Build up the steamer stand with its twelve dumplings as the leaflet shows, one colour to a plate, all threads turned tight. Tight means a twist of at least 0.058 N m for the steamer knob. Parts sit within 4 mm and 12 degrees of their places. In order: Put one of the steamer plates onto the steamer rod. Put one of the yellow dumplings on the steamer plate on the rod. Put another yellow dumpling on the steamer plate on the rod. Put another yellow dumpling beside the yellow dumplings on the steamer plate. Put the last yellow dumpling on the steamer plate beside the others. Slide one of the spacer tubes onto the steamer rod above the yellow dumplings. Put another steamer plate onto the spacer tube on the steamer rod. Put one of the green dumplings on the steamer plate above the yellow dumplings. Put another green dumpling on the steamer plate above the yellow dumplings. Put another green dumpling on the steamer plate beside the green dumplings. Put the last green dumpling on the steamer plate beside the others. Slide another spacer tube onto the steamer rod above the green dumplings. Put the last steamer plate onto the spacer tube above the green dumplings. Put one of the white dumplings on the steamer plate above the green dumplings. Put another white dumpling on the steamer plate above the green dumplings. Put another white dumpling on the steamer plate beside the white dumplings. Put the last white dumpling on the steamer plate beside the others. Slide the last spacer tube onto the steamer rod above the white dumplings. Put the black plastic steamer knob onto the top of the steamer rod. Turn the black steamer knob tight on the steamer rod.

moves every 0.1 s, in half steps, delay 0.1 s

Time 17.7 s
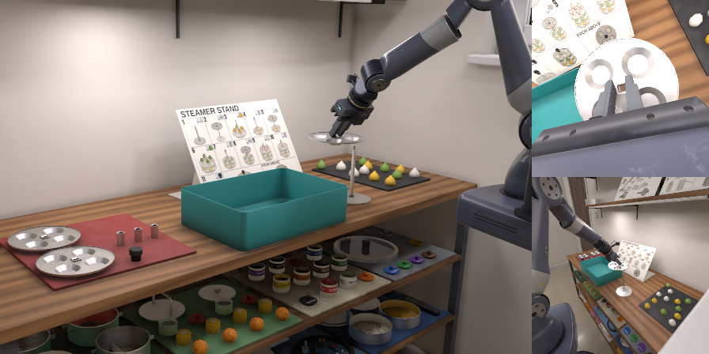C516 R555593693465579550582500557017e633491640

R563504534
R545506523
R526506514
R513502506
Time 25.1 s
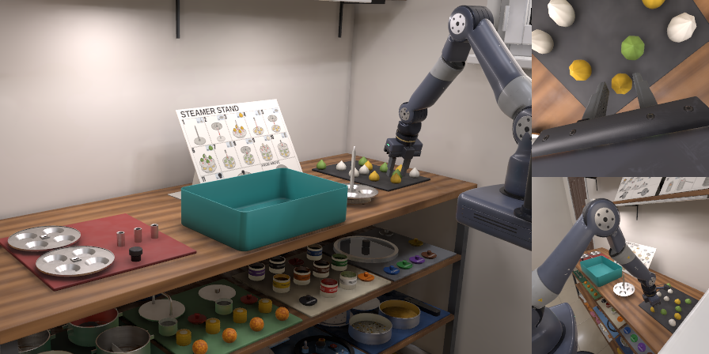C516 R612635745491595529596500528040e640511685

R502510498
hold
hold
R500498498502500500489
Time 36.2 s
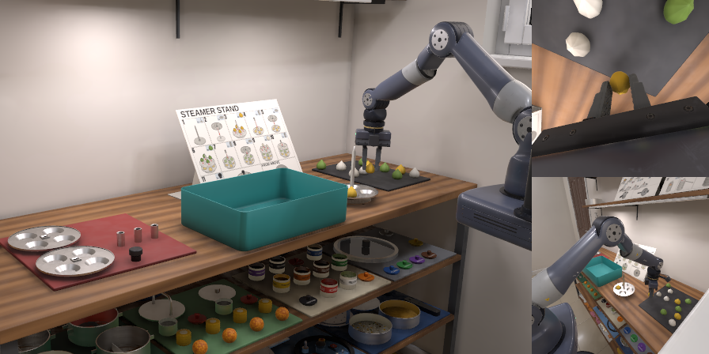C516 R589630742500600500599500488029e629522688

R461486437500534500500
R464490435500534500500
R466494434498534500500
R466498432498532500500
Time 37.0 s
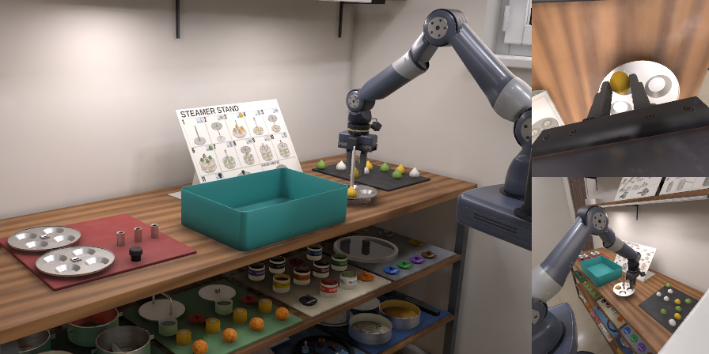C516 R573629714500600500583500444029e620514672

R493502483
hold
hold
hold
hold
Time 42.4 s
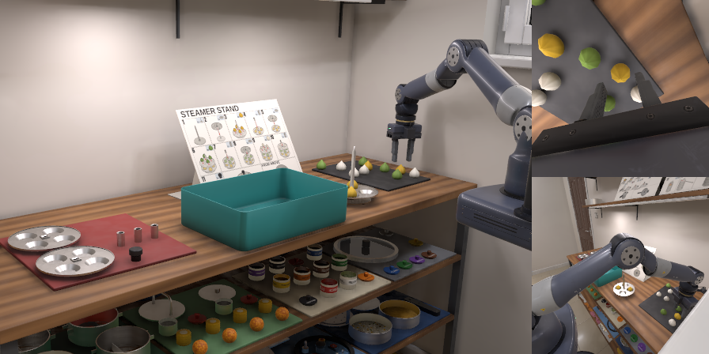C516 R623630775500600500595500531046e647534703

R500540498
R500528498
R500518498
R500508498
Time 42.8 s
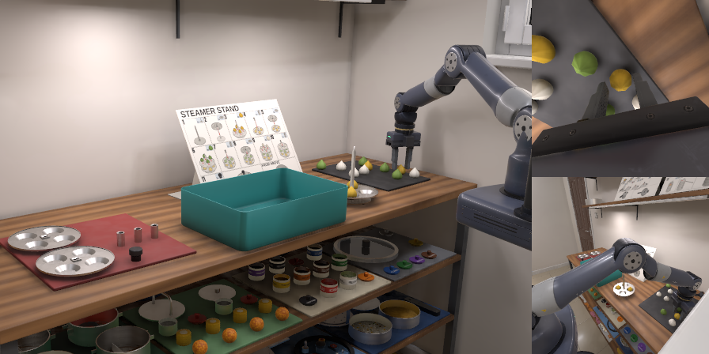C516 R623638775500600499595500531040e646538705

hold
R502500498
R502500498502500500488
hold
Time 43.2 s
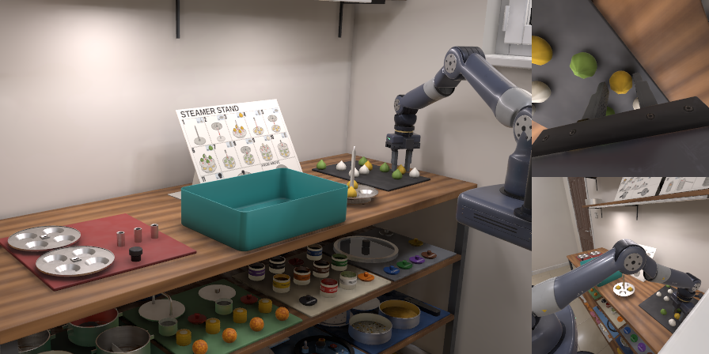C516 R623639775500600500595500531040e646539705

R500496500500500500500
hold
hold
hold
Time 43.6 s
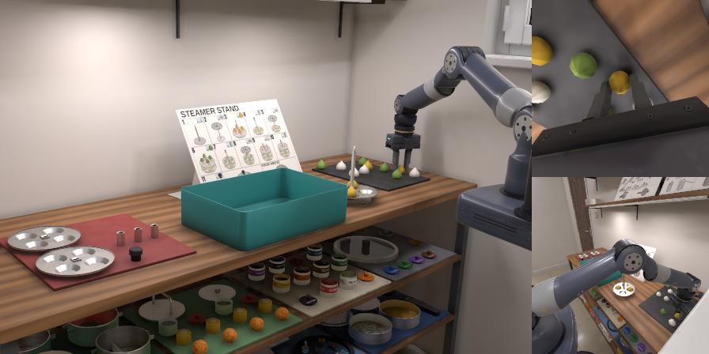C516 R623639775500600500595500531030e646539705

hold
R499476496
R494454489
R474448470500494500500
R454452448500486500500
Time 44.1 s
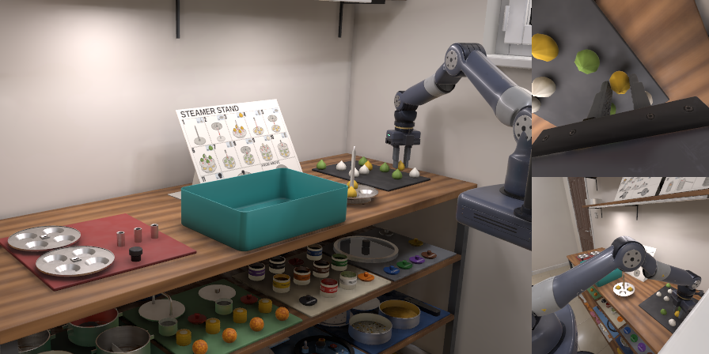C516 R622634774500600500595500531029e646536704

R439460436500484500500
R434468431500482500500
R430478430500480500500
R428482430500478500500
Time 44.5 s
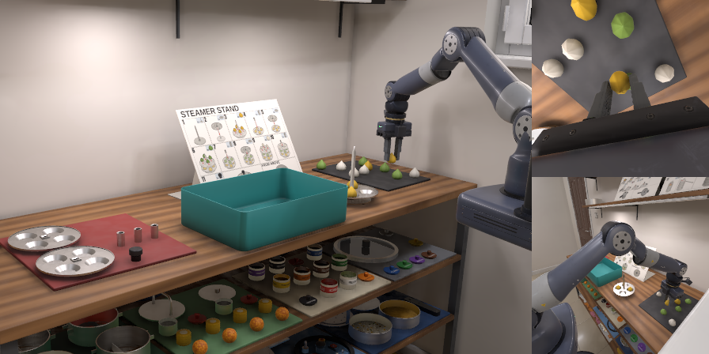C516 R610626761500600500591500542029e640524695

R428486430500478500500
R428488430498478500500
R428492430498478500500
R428494430500478502500
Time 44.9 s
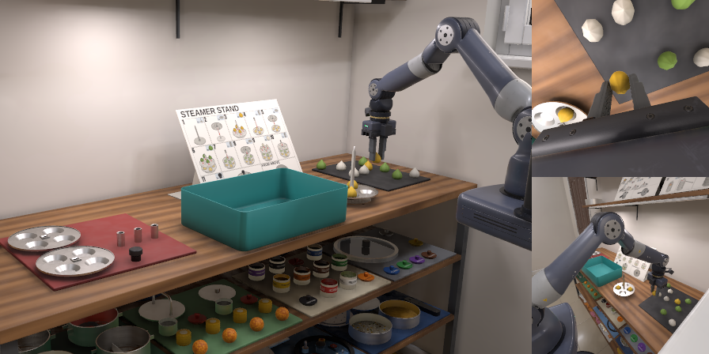C516 R594623746500600500583500556029e632519687

R428498430500478502500
R432500430500478500500
R432504428500478500500
R435506427500480500500
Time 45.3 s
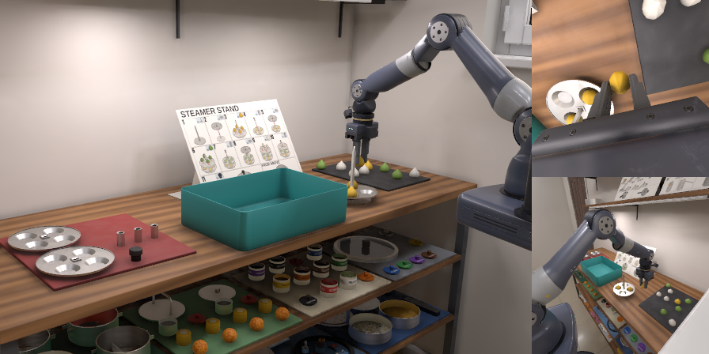C516 R577623731500600500572500570029e624517679

R438510421500482502500
R444514420500484502500
R453516424500490500500
R465518430498494500500
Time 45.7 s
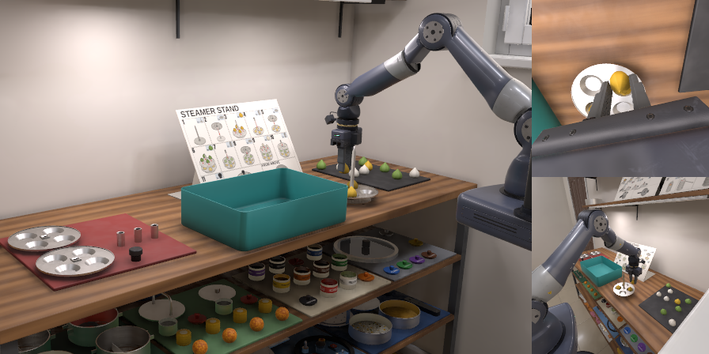C516 R563625714500600500561500579029e616517671

R481514444
R492510460
R497504479
hold
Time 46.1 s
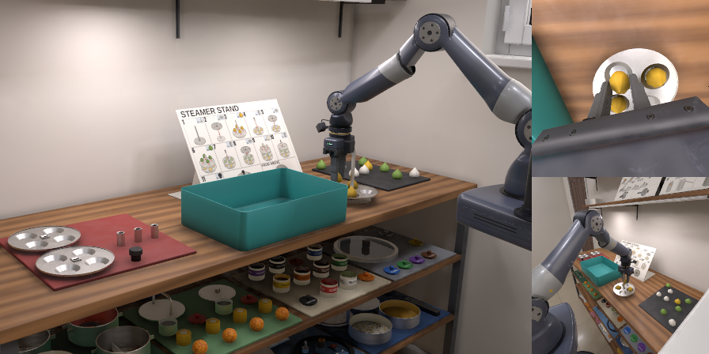C516 R558629702500600500559500581029e612517665

hold
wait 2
R504498501
hold
R504498501
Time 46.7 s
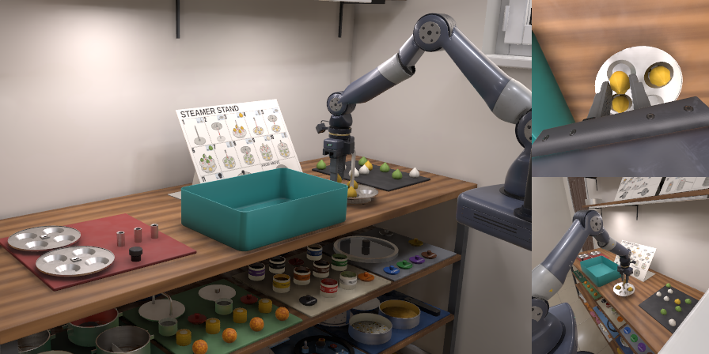C516 R558629701500600500559500581029e612517665

hold
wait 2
R504510501
R504522501
R504526501
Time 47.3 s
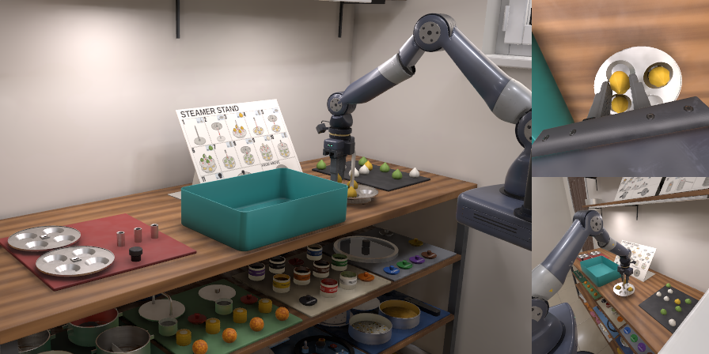C516 R558630701500600500559500581029e611517666

R504520501
R502514500
R502508498500500500512
hold
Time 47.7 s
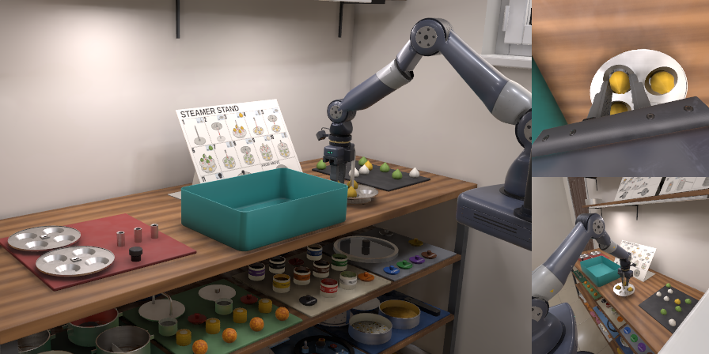C516 R558635702500600500559500581029e610520667

hold
hold
hold
hold
R504472501
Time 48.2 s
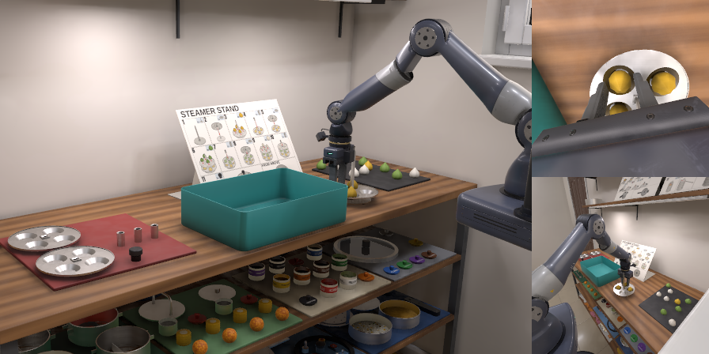C516 R558636702500600500559500581041e610520667

R505448509
R516440539502500502500
R525448571503498505500
R532456590503496507500
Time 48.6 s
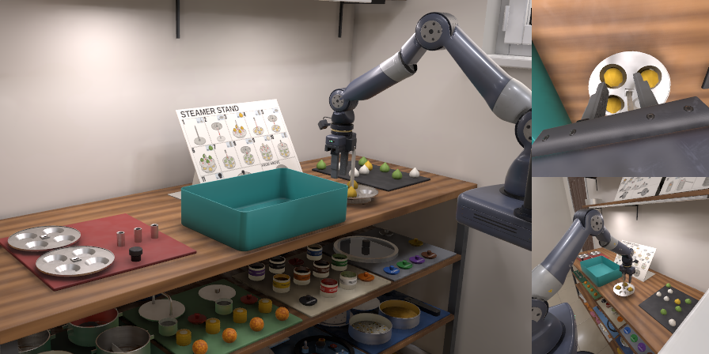C516 R560626708499600501559500581041e613516667

R538466595505494507500
R541474600507494507500
R541478600507492509505
R541484600506492511500
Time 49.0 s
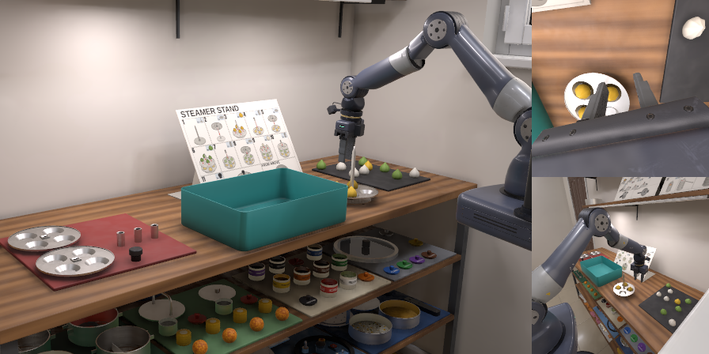C516 R568619729494600504555500583041e621515675

R543488600508492511500
R543494596509492509500
R545498598506494511500
R546504594506494511500
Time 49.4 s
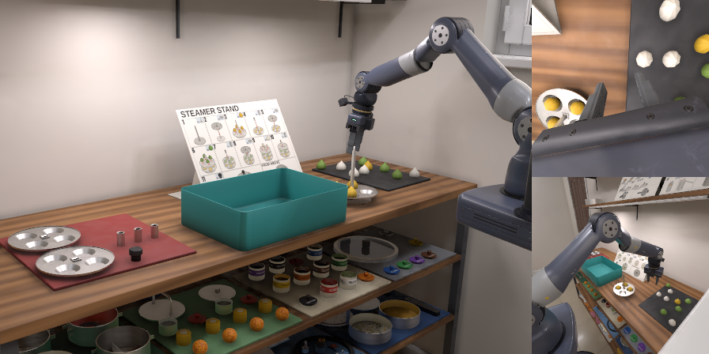C516 R577617751485599508550500587046e628519684

R548508595506492511500
R548516593506492511500
R547524588507494509500
R544534580507496507500
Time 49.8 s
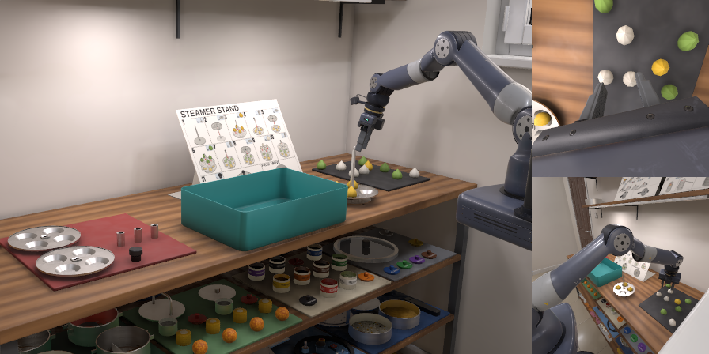C516 R587620772477597511545501589046e635528695

R540538567505496507500
R531534549
R519528531501498504500
R510516514
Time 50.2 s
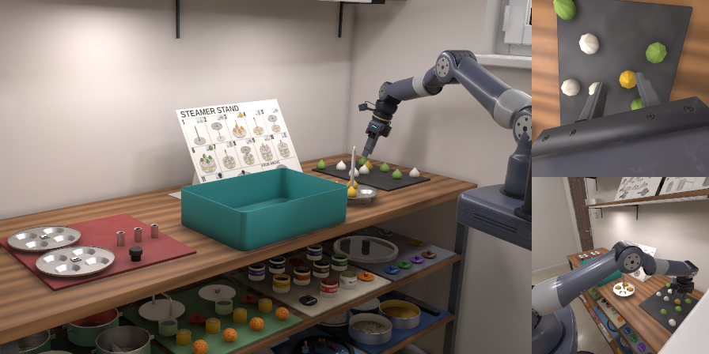C516 R594628785473595512542501591046e640542704

R504504503502500500500
R500496498
hold
R502502498500500500494
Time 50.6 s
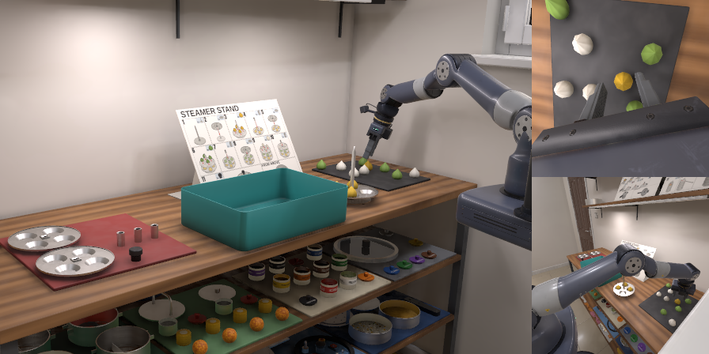C516 R595630787472595513542500591046e641545705

R502518500
R502534500
R502536500
R502528500
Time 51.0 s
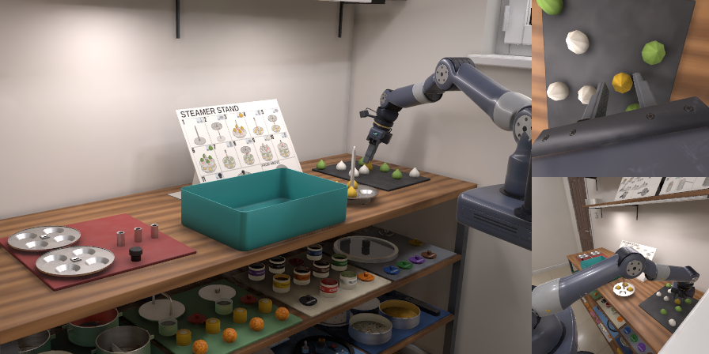C516 R595635787472595512542500591040e640547706

R502518498
R500508498
R500502498
hold
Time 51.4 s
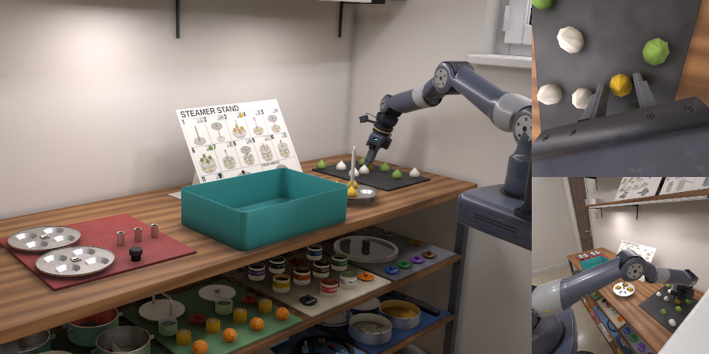C516 R595638787472595513542500591040e640550707

hold
R502496500500500500489
hold
hold
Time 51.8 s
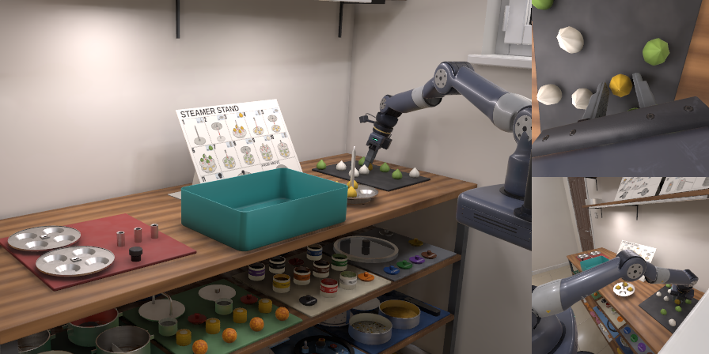C516 R595638787472595513542500591035e640550707

R500500498500500500494
hold
hold
hold
R500494498
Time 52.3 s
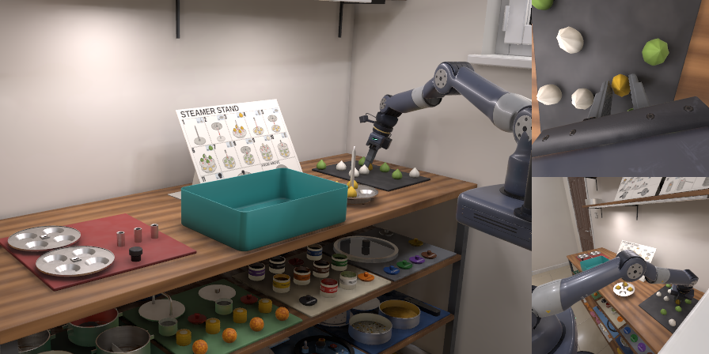C516 R595638787472595513542500591028e640550707

R500492498
hold
hold
R500488498
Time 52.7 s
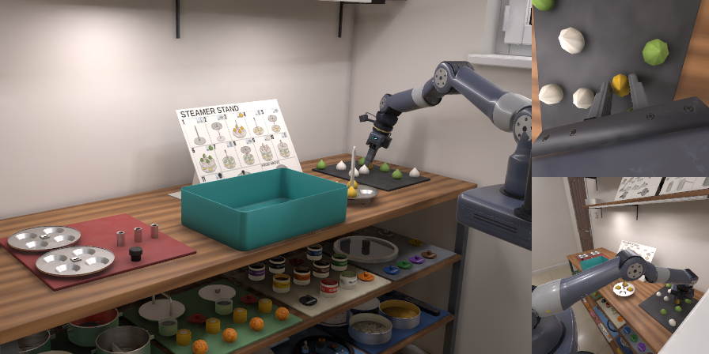C516 R595638787472595513542500591028e640550707

R500480498
R500484498
hold
hold
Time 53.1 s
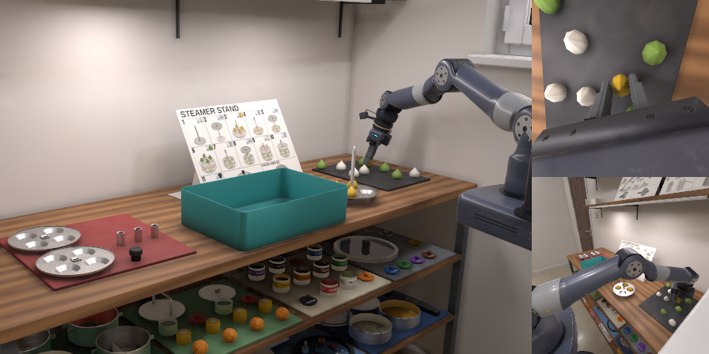C516 R595635787472595513542500591028e640548706

hold
R502498498
R503486496
R501464494
R496452473
R493456440500498500500
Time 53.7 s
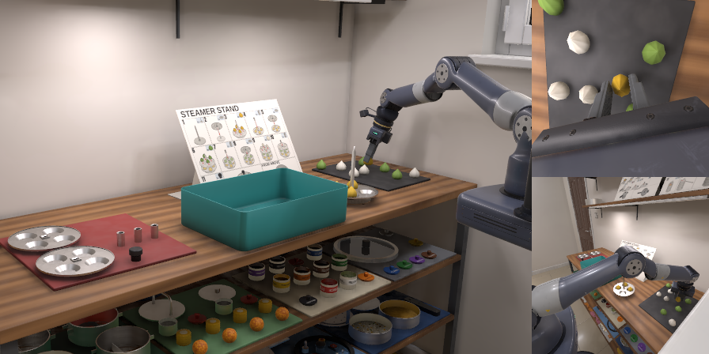C516 R595632786472595513542500591028e640545706

R489464415500496500500
R489474403500494500500
R487484401500494500500
R487488401500494500500
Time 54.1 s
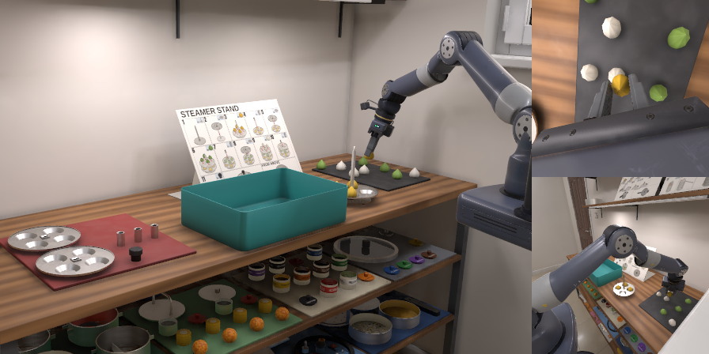C516 R593624770471595512539500592028e640526696

R486492397500494500500
R488496399498494500500
R487498401498494500500
R485500400500494500500
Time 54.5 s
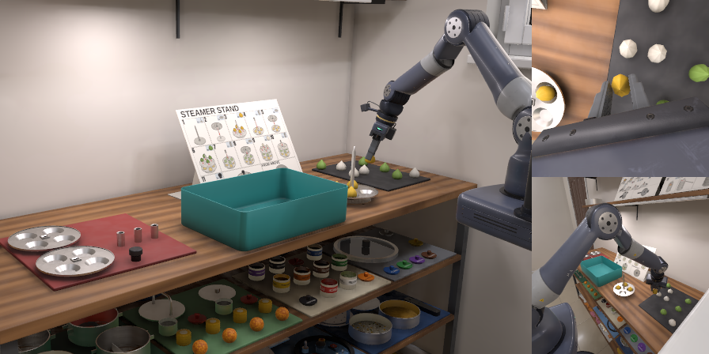C516 R590623750471595512536499593028e638512685

R484502400500494500500
R484506400498494500500
R483508402498494500500
R481510402500494500500
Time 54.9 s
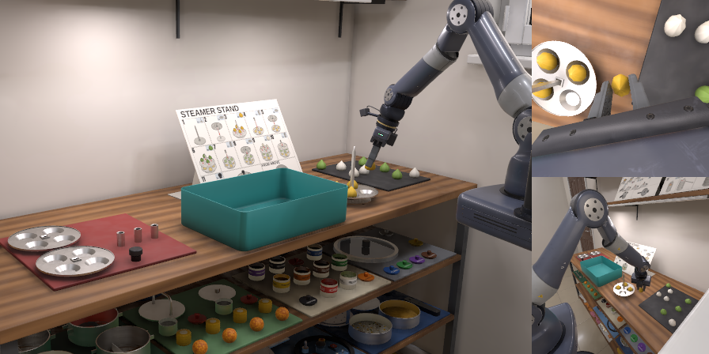C516 R586624725471595510531500595028e636505675

R483512406
R483512414498498500500
R484510433
R486510451
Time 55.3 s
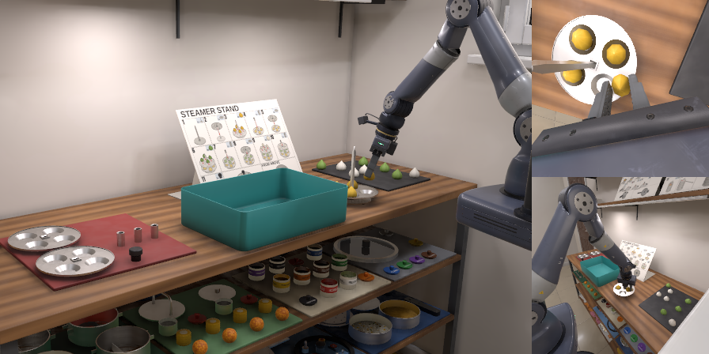C516 R581626705471595509528500596028e632501666

R491508470
hold
hold
hold
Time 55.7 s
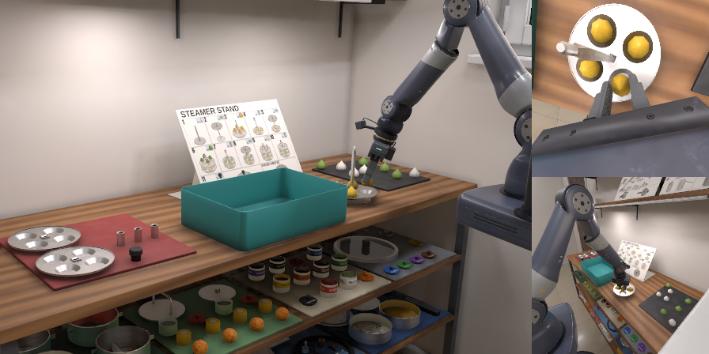C516 R579628698471595509528500596028e629501663

hold
R502512498
R501526496
R501530496
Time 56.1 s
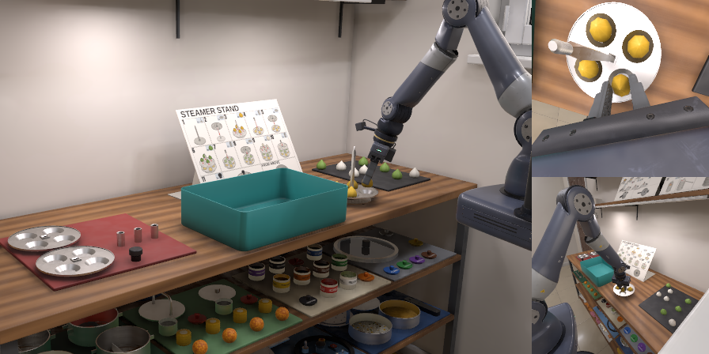C516 R579630698471595509528500596028e629501664

R502522498
R502514500
R502508500500500500513
hold
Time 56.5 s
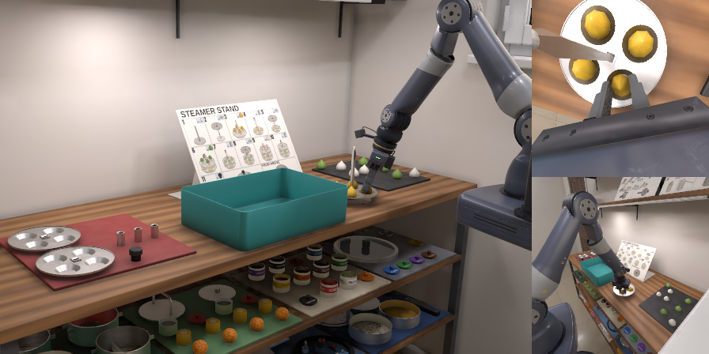C516 R579635698471595508528500596028e626505666

hold
hold
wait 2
R509476497
R515448492502498502500
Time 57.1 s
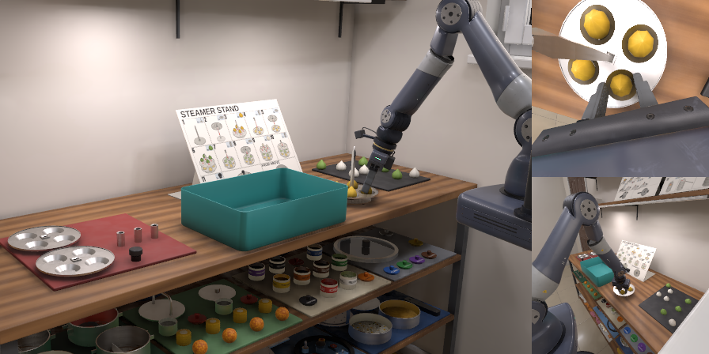C516 R579635698471595508528500596041e626505666

R517426484501496506500
R512410474502492511500
R500404464504486513500
R481408456503484517500
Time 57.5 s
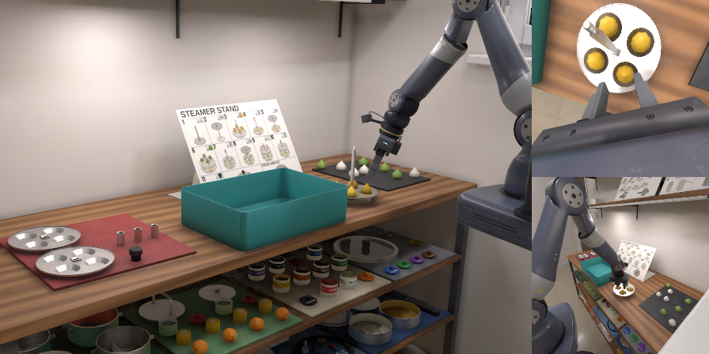C516 R581623695468594509526500597041e636495658

R458416457503482521500
R437426464503480521490
R418454483501480520500
R405482499500482522500
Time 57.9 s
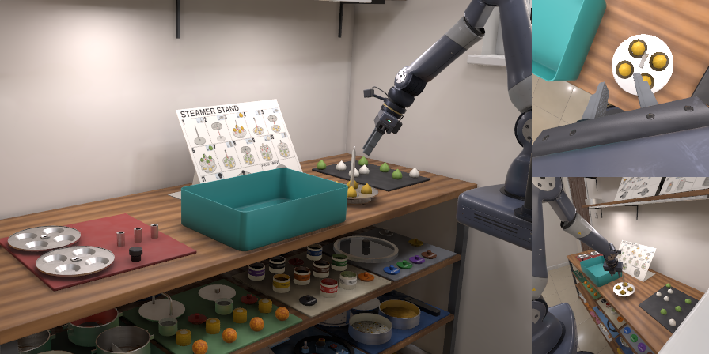C516 R573602685453588506512499599039e644488647

R411508514501484518500
R424524522500488514500
R446526522500492512500
R467522517501494508500
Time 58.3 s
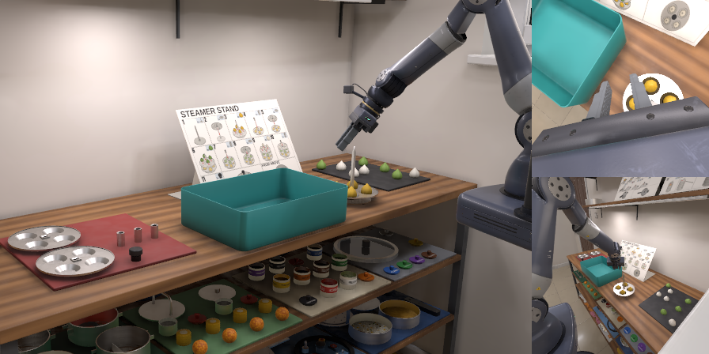C516 R554602687441581500500500600031e634493653

R484512510
hold
hold
hold
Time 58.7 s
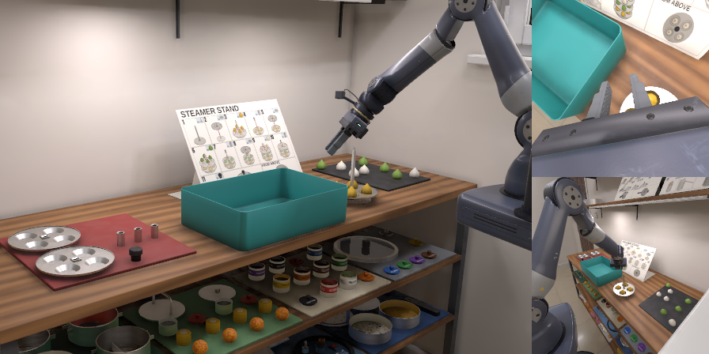C516 R549605690439579498497500600031e630497656

B500502500
B499506500
B498513500
B497521500
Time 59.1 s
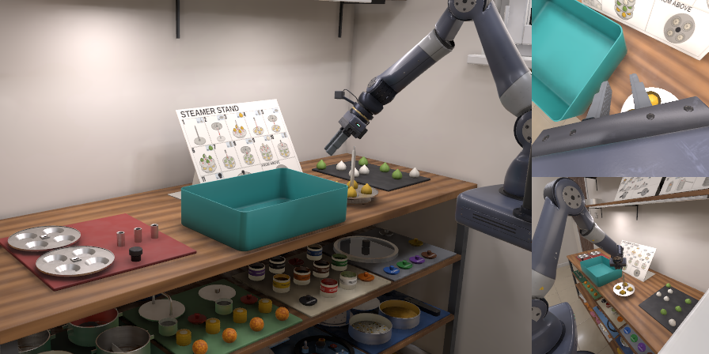C516 R547605689439579498497500600031e629497655

B496528500
B495534500
B494540500
B493546500
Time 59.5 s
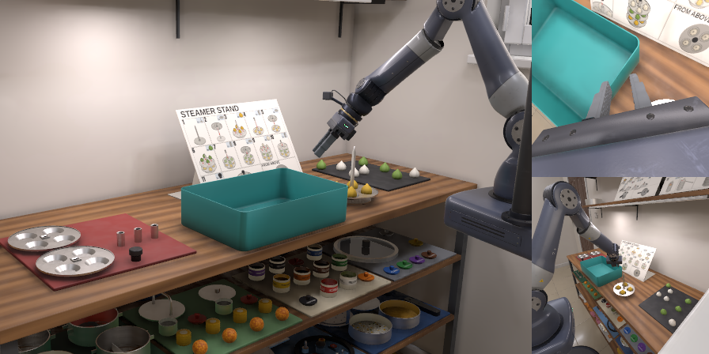C516 R537605681438579498497500600031e620497648

B492551500
B491557500
B491559500
B491563500
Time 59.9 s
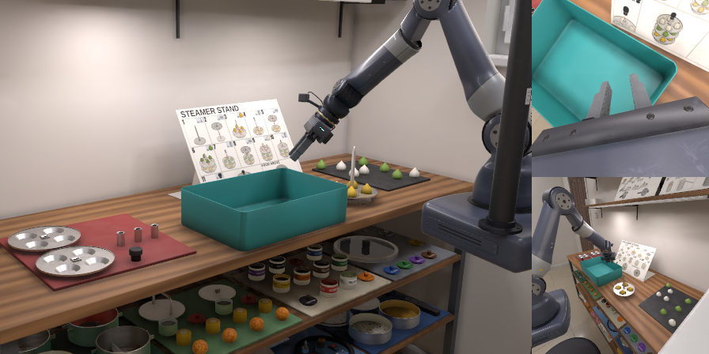C516 R521605668439579498497500600031e602497635

B490567500
B490570500
B490570500
B489570500
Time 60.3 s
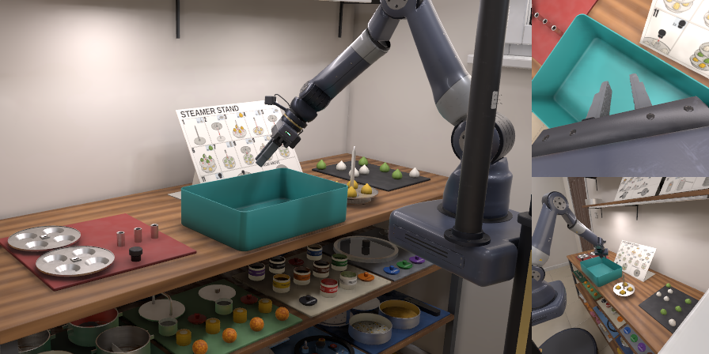C516 R494605648439579499497500600031e579497617

B489570500
B489570500
B490568500
B490567500
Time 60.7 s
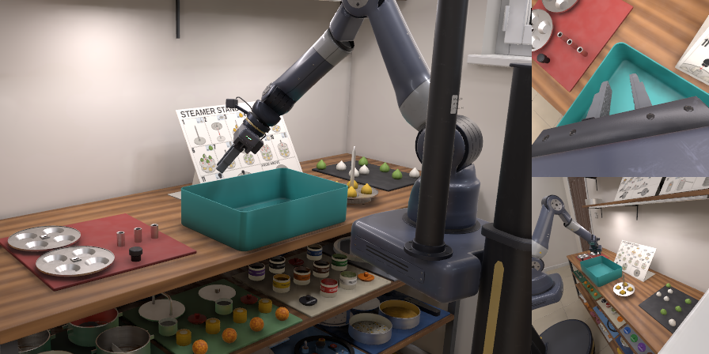C516 R469605629439579499497500600031e554497598

B491563500
B491559500
B492554500
B492550500
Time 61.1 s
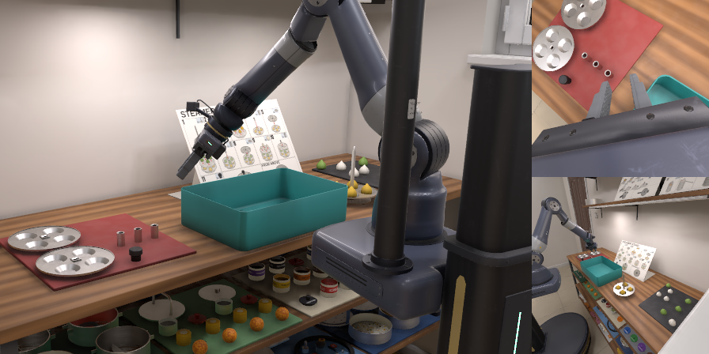C516 R447605612439579499497500600031e531497581

B493545500
B494539500
B496533500
B496527500
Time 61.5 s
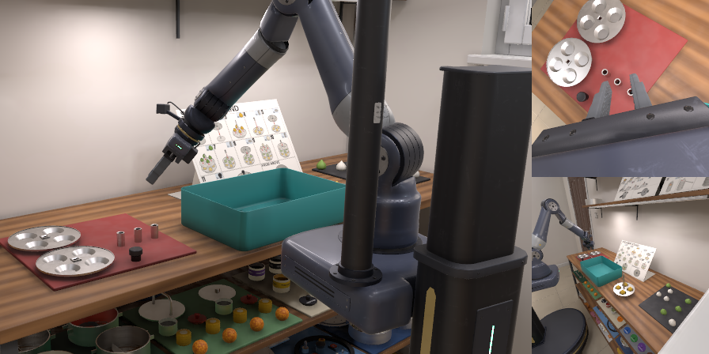C516 R432605601439579499497500600031e515497568

B497519500
B498511500
B499505500
hold
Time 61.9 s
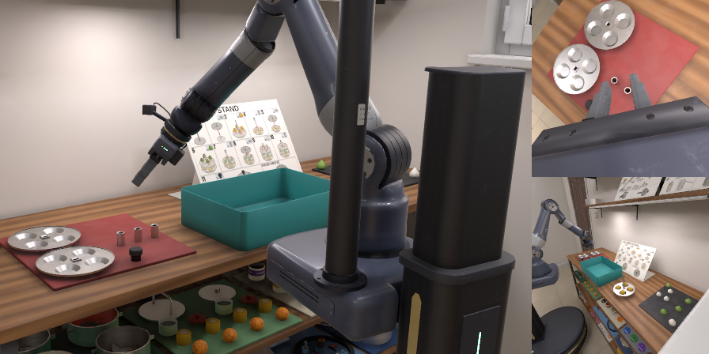C516 R426605596439579499497500600031e508497563

hold
hold
R500518498
R500538498
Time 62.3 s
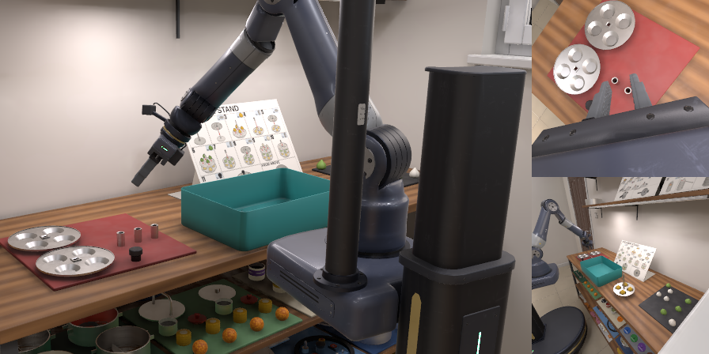C516 R426606596439579499497500600031e508497563

R500558500
R500568500
R500572500
R500562500
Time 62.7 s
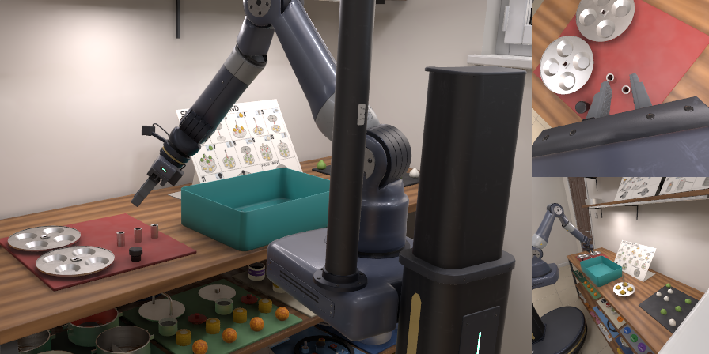C516 R426619596439579498497500600031e502503567

R502548500
R502532500
R502514500
R502502498
